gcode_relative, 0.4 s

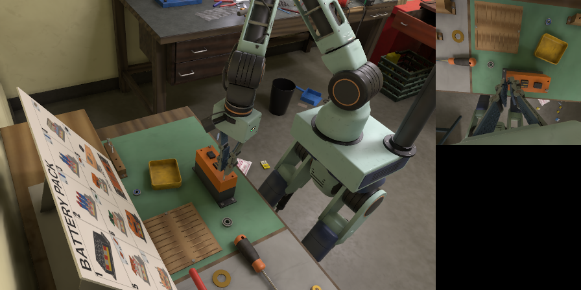R 383 -34 148, 2 -1 -100, 35 -94 2, 8. Base. Camera 790 469 795, -44 -60 -67, -85 51 11

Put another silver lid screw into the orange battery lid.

G91 G1 X0.0 Y0.0 Z-6.1 A0.0 B0.0 C3.5 S0.1
